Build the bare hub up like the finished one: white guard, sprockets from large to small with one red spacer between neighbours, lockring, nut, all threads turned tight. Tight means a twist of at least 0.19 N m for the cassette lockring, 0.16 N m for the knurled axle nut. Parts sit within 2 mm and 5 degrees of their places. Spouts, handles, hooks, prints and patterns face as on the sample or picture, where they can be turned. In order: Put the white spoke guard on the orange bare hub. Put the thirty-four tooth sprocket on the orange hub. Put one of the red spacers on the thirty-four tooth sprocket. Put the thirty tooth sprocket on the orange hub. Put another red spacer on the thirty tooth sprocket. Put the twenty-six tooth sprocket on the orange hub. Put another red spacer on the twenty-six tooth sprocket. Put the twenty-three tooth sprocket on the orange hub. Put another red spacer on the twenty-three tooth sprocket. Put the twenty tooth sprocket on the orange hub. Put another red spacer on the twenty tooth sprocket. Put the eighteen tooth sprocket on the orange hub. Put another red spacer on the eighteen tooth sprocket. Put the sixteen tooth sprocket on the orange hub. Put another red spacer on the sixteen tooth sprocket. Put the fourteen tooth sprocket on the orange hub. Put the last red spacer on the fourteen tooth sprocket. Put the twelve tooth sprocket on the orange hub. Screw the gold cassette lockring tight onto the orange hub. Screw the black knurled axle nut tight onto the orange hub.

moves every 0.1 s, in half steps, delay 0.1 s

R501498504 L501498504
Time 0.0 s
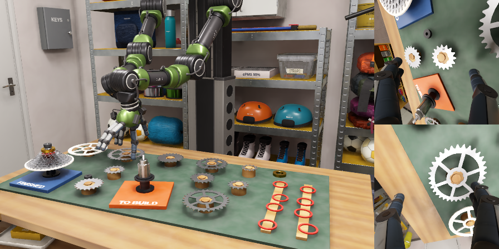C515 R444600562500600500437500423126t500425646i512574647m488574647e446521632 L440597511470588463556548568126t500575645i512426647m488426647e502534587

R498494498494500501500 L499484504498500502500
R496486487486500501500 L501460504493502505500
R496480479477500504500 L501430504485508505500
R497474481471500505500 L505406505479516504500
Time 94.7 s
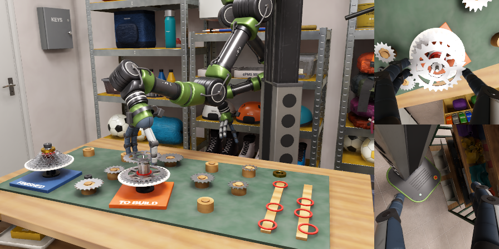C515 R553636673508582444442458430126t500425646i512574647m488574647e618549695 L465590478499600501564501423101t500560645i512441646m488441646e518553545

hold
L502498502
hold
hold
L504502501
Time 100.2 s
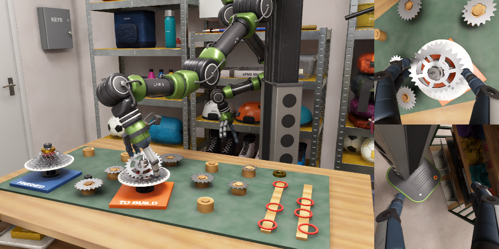C515 R553636673508582444442458430126t500425646i512574647m488574647e618549695 L466594478509589544563529428101t500559646i512442647m488441647e510535528

Li500503501
Lm500507501
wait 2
L502496502496500501500
L501494504491500502500
L503494507487500504500
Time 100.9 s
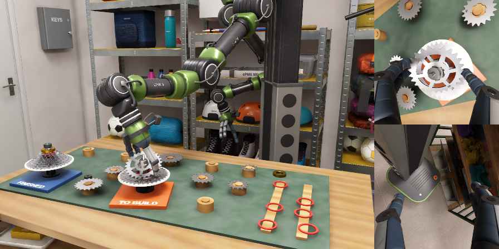C515 R553636673508582444442458430126t500425646i512574647m488574647e618549695 L466594478509590543563529427101t500559645i512442647m488441647e511537529

L503494507481500505500
L503492507477500506500
L503492507472500507500
L504492509470498507500
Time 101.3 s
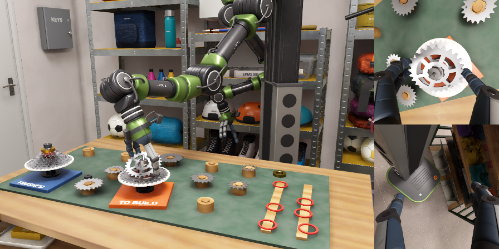C515 R553636673508582444442458430126t500425646i512574647m488574647e618549695 L466594478506594532562522425101t500559645i512442647m488441647e514544535

L504492509470498507500
L504494509470498507500
L503494507470500507500
L503494507473500505500
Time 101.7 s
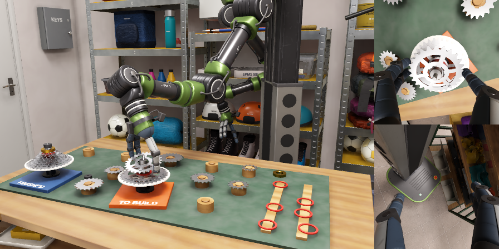C515 R553636673508582444442458430126t500425646i512574647m488574647e618549695 L467593479502599514562510422101t500559645i512442647m488441647e518552543

L503494507477500504500
L503496505483498503500
L502496502489498504500
L502498502493500503500
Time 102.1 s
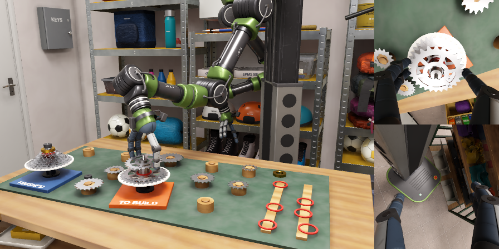C515 R553636673508582444442458430126t500425646i512574647m488574647e618549695 L467593479499600501562501422101t500559645i512442647m488441647e521555547

hold
hold
hold
L504498503498500502500
L504500503497500506500
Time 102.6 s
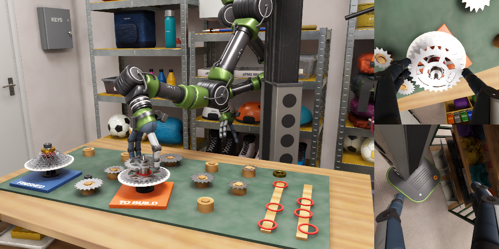C515 R553636673508582444442458430126t500425646i512574647m488574647e618549695 L467593479498600499562500422101t500559645i512442647m488441647e521556548

L504504503
L504506503
L502506502
L502506502
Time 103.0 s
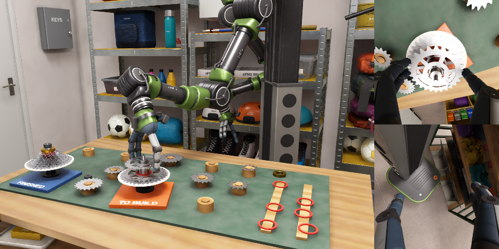C515 R553636673508582444442458430126t500425646i512574647m488574647e618549695 L467594479496600498562501422101t500559645i512442647m488441647e522557549

L502506502
L502504502
hold
hold
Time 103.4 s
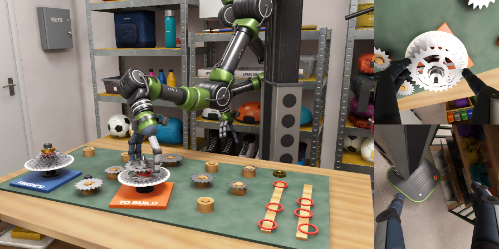C515 R553636673508582444442458430126t500425646i512574647m488574647e618549695 L467595479496600498562501422101t500559645i512442647m488441647e522557549

hold
L502506502
L502512502
L502516502
L502514502t500495501i500502500m500505500
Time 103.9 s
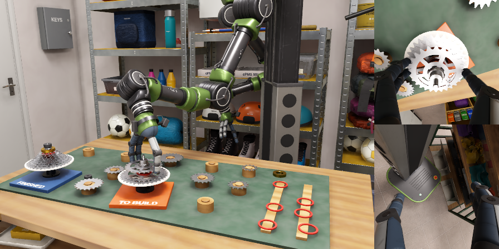C515 R553636673508582444442458430126t500425646i512574647m488574647e618549695 L467597479496600498562501422101t500559645i512442647m488441647e523557549

Lt500498500i500501500m500502500
Lt500501500i500499500m500499500
Lt500502500i500498500m500498500
Lt500503500i500496500m500497500
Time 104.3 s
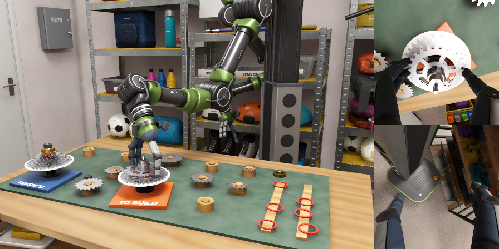C515 R553636673508582444442458430126t500425646i512574647m488574647e618549695 L467599479496600498562501422103t500560645i512441647m488440646e523558549

Lt500504500i500495500m500496500
Lt500505500i500496500
hold
Li500499499
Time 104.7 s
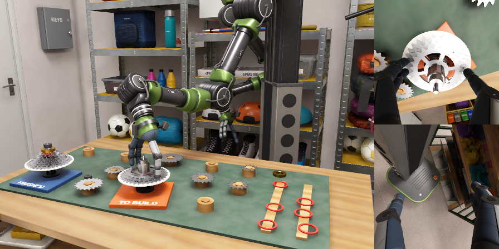C515 R553636673508582444442458430126t500425646i512574647m488574647e618549695 L467599479496600498562501422112t500565645i512436647m488436647e523558549

Li500499499m500499500
hold
Li500499500
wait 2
L502466502
L508432499498498500500
L532410490498492500500
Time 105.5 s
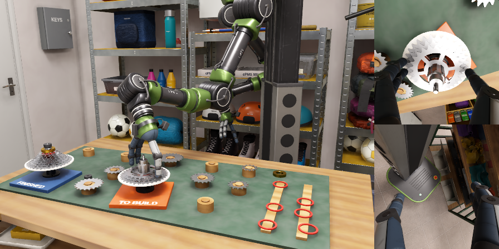C515 R553636673508582444442458430126t500425646i512574647m488574647e618549695 L467596479496600498562501422114t500566645i512435647m488435646e522557549

L565416477500484500500t500495500i500504500m500505500
L598440467502476502500t500487500i500512500m500512500
L617464458502472502500m500512500
L626484454500470500500t500488500i500512500m500512500
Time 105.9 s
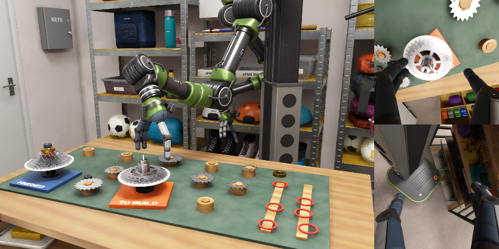C515 R553636673508582444442458430126t500425646i512574647m488574647e618549695 L478583475496600497570501428100t500559645i512442647m488442647e527558546

L628492454500470500500t500487500i500512500m500512500
L628496454500470500500t500487500i500512500m500512500
L626498454500468500500t500488500i500512500m500512500
L626498454500468500500t500494500i500512500m500512500
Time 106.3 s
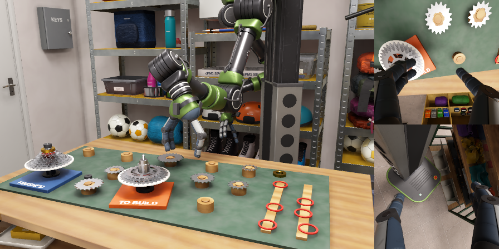C515 R554636673508582444442458430126t500425646i512574647m488574647e618549695 L501582466495600496582502442071t500544645i512455647m488456646e536560543

L626498456500468498500t500495500i500505500m500505500
L626498454500470498500t500495500i500505500m500505500
L626498454500470498500t500496500i500501500m500501500
L626500454500470498500t500494499i500505499m500505499
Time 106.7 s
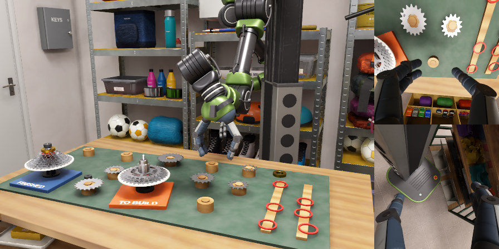C515 R554636673508582444442458430126t500425646i512574647m488574647e618549695 L523582458496600496591502459057t500537645i512463647m488464647e543560538

L626502456500468498500t500498500i500502500m500501500
L626506456502468498500t500500501m500501500
L624512454502470498500t500502501
L624520454504470499500t500501500
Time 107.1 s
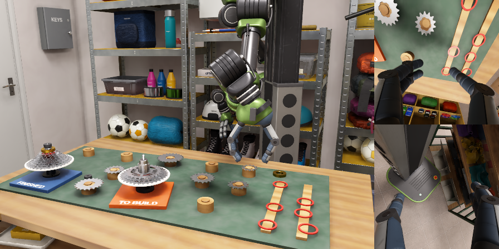C515 R554636673508582444442458430126t500425646i512574647m488574647e618549695 L545583450497600497597502477052t500535646i512466647m488465646e551558532

L620534457504470499500
L609554461502474498500
L591576468502478498500
L560598481502486498500
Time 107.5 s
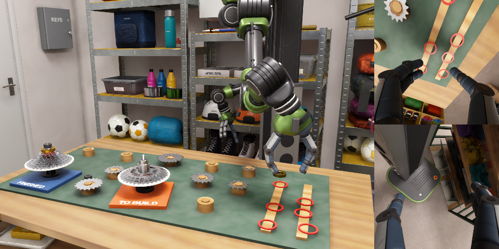C515 R554636673508582444442458430126t500425646i512574647m488574647e618549695 L566590442498600499600502494053t500535645i512466647m488465646e558555526

L530608491500492498500
L511594498
L502568502
L500536502
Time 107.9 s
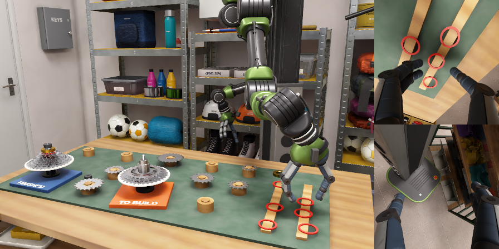C515 R554636673508582444442458430126t500425646i512574647m488574647e618549695 L572608440499600500600501500053t500535645i512466647m488465646e560554526

hold
hold
hold
hold
hold
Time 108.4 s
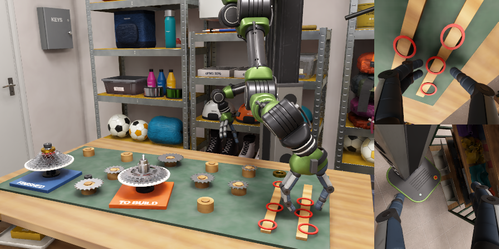C515 R554636673508582444442458430126t500425646i512574647m488574647e618549695 L572611440499600500600501499053t500535645i512466647m488465646e560555526

L498498502
hold
L497498504
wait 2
L500498502
hold
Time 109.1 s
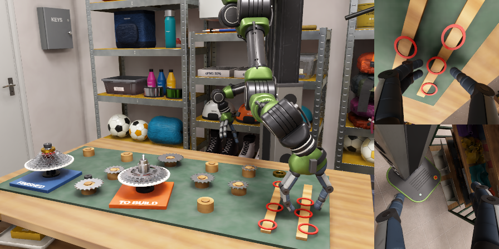C515 R554636673508582444442458430126t500425646i512574647m488574647e618549695 L571611440499600500600501499053t500535645i512466647m488465646e559555527

L500502500t500498500i500501500m500501500
L500510500t500495500i500504500m500504500
L500518502t500499500i500501500m500501500
L500520502t500496499i500504499m500504499
L500516502t500501500i500501500m500501500
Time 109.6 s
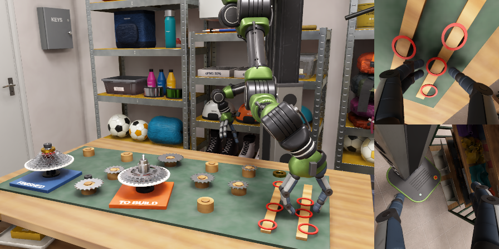C515 R554636673508582444442458430126t500425646i512574647m488574647e618549695 L571614440499600500600501499048t500533645i512468647m488468646e559555526

L500510502
L502506502
Li500499500
hold
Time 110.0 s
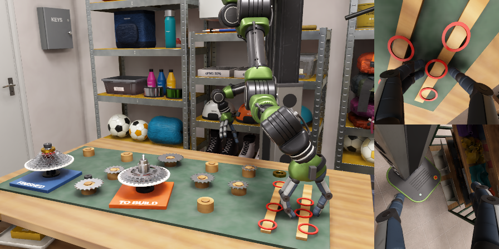C515 R554636673508582444442458430126t500425646i512574647m488574647e618549695 L572615440499600500600501499048t500533645i512468647m488468646e559554526

L500498502
Lt500495500i500505500m500505500
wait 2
Lt500495500i500505500m500504500
Lt500495500i500505500m500504500
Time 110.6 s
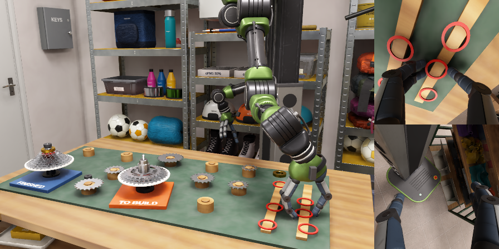C515 R554636673508582444442458430126t500425646i512574647m488574647e618549695 L572615440499600500600501499040t500529645i512472647m488472646e559554526

Lt500499500i500501500m500499500
Lt500497499i500502499m500502499
Lt500495498i500503499m500504499
hold
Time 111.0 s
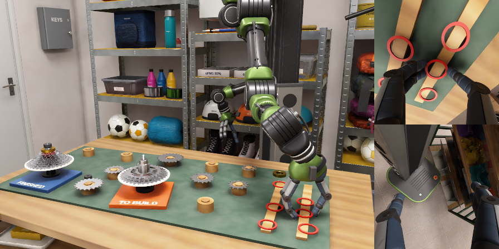C515 R554636673508582444442458430126t500425646i512574647m488574647e618549695 L572615440499600500600501499038t500528645i512473647m488473646e559554526

Lt500495499i500504499
hold
Lm500505499
hold
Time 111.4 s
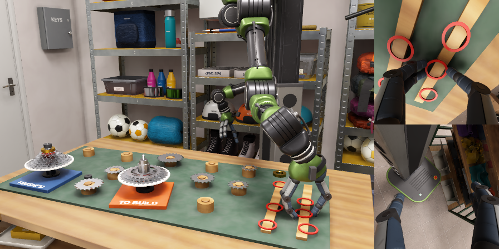C515 R554636673508582444442458430126t500425646i512574647m488574647e618549695 L572615440499600500600501499037t500527645i512474646m488473646e559555526

hold
L498464502500498502500
L492428499497498504500
L474400489491492506500
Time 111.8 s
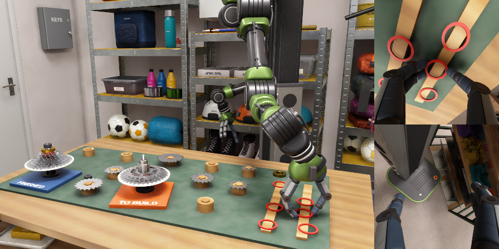C515 R554636673508582444442458430126t500425646i512574647m488574647e618549695 L571613440498600500600502500037t500528645i512474646m488473646e559555526

L451394479481484513500
L427402466472474519500
L408416457467468526500
L395434452464462530500
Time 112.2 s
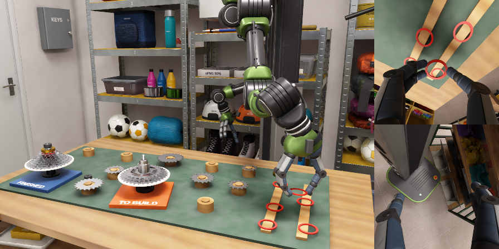C515 R554636673508582444442458430126t500425646i512574647m488574647e618549695 L562595435491599487599510510037t500528645i512474646m488473646e557553525

L389444453463456534500
L386450459465452538500
L387454463468450541500
L392458470472448542500
